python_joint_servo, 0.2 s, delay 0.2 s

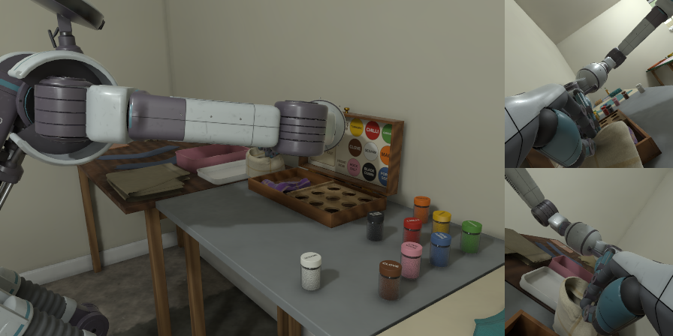R joints -67 143 87 80 153 -48 -82, 795 20 112, -2 51 -86, -3 86 51, 0, tips 22 57 150, 31 68 153, 6 68 153. L joints 93 39 -60 72 142 -71 -83, 802 92 123, -6 -66 -75, 8 75 -66, 0, tips 22 -54 151, 32 -69 154, 6 -67 152. Torso joints 376. Base. Camera -131 -1148 497, 56 78 -28, 81 -59 -4
right.servo_j([-1.168, 2.504, 1.518, 1.391, 2.672, -0.836, -1.434])
right.gripper.move(0.000)
right.move_thumb(0.022, 0.057, 0.150)
right.move_index(0.031, 0.068, 0.153)
right.move_middle(0.006, 0.068, 0.153)
left.servo_j([1.623, 0.680, -1.052, 1.250, 2.487, -1.231, -1.446])
left.gripper.move(0.000)
left.move_thumb(0.022, -0.054, 0.151)
left.move_index(0.032, -0.069, 0.154)
left.move_middle(0.006, -0.067, 0.152)
torso.move(0.376)
base.move(0.000, 0.000, 0.000)

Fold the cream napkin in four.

right.servo_j([-1.168, 2.482, 1.503, 1.386, 2.657, -0.857, -1.440])
right.move_thumb(0.024, 0.075, 0.141)
right.move_index(0.030, 0.052, 0.146)
right.move_middle(0.007, 0.061, 0.150)
left.servo_j([1.594, 0.644, -1.020, 1.249, 2.458, -1.214, -1.443])
left.move_thumb(0.025, -0.077, 0.141)
left.move_index(0.030, -0.052, 0.147)
left.move_middle(0.007, -0.062, 0.150)
